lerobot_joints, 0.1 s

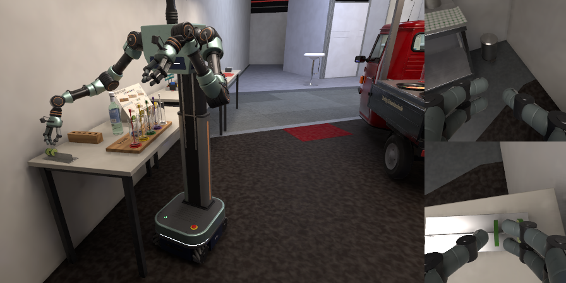R joints 11 42 62 56 -58 57, 528 -556 897, 42 7 -91, 15 -99 0, 15, tips 0 -16 145, 12 15 146, -12 16 147. L joints 31 23 126 33 -102 98, 583 259 1297, 75 -18 -64, -23 -97 0, 16, tips 0 17 145, 12 -16 147, -12 -16 147. Torso joints 867. Base. Camera 1286 885 1430, -82 -44 -38, -46 89 -2
{"right_j1.pos": 10.9, "right_j2.pos": 42.2, "right_j3.pos": 61.6, "right_j4.pos": 55.8, "right_j5.pos": -58.0, "right_j6.pos": 57.2, "right_grip.pos": 12, "right_thumb_x.pos": 0.0, "right_thumb_y.pos": -16.2, "right_thumb_z.pos": 145.0, "right_index_x.pos": 11.5, "right_index_y.pos": 15.3, "right_index_z.pos": 146.4, "right_middle_x.pos": -11.5, "right_middle_y.pos": 16.0, "right_middle_z.pos": 146.9, "left_j1.pos": 31.2, "left_j2.pos": 23.3, "left_j3.pos": 126.0, "left_j4.pos": 32.9, "left_j5.pos": -102.3, "left_j6.pos": 97.7, "left_grip.pos": 12, "left_thumb_x.pos": 0.0, "left_thumb_y.pos": 16.8, "left_thumb_z.pos": 145.4, "left_index_x.pos": 11.5, "left_index_y.pos": -16.0, "left_index_z.pos": 146.5, "left_middle_x.pos": -11.5, "left_middle_y.pos": -16.0, "left_middle_z.pos": 146.6, "t1.pos": 867.2, "forward.pos": 0.0, "left.pos": 0.0, "turn_left.pos": 0.0}

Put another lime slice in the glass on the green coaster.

{"right_j1.pos": 11.2, "right_j2.pos": 41.9, "right_j3.pos": 60.4, "right_j4.pos": 56.0, "right_j5.pos": -57.4, "right_j6.pos": 56.1, "right_grip.pos": 12, "right_thumb_x.pos": 0.0, "right_thumb_y.pos": -16.2, "right_thumb_z.pos": 145.0, "right_index_x.pos": 11.5, "right_index_y.pos": 15.2, "right_index_z.pos": 146.4, "right_middle_x.pos": -11.5, "right_middle_y.pos": 15.3, "right_middle_z.pos": 146.9, "left_j1.pos": 31.3, "left_j2.pos": 23.2, "left_j3.pos": 126.0, "left_j4.pos": 32.9, "left_j5.pos": -102.3, "left_j6.pos": 97.7, "left_grip.pos": 12, "left_thumb_x.pos": 0.0, "left_thumb_y.pos": 16.3, "left_thumb_z.pos": 145.4, "left_index_x.pos": 11.5, "left_index_y.pos": -15.5, "left_index_z.pos": 146.5, "left_middle_x.pos": -11.5, "left_middle_y.pos": -15.3, "left_middle_z.pos": 146.6, "t1.pos": 867.2, "forward.pos": 0.0, "left.pos": 0.0, "turn_left.pos": 0.0}
